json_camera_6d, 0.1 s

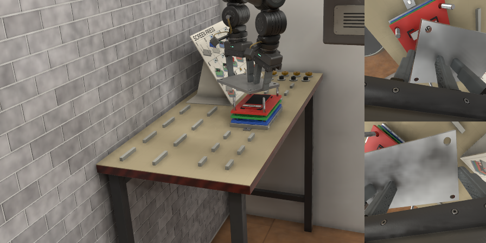R 203 -159 1624, 11 95 30, -46 -22 86, 110. L 257 -124 1518, -4 83 56, -48 -51 71, 38. Base. Camera 569, -9 -93 -35
{"right": {"position": [0.203, -0.159, 1.624], "rotation": [-0.879, 0.233, -0.417, -0.465, -0.218, 0.858], "gripper": 0.110}, "left": {"position": [0.257, -0.124, 1.518], "rotation": [-0.878, 0.236, -0.416, -0.476, -0.513, 0.714], "gripper": 0.038}, "base": [0.000, 0.000, 0.000]}

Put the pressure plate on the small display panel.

{"right": {"position": [0.216, -0.157, 1.614], "rotation": [-0.941, 0.190, -0.279, -0.319, -0.227, 0.920], "gripper": 0.110}, "left": {"position": [0.246, -0.124, 1.515], "rotation": [-0.941, 0.189, -0.280, -0.337, -0.574, 0.747], "gripper": 0.035}, "base": [0.000, 0.000, 0.000]}
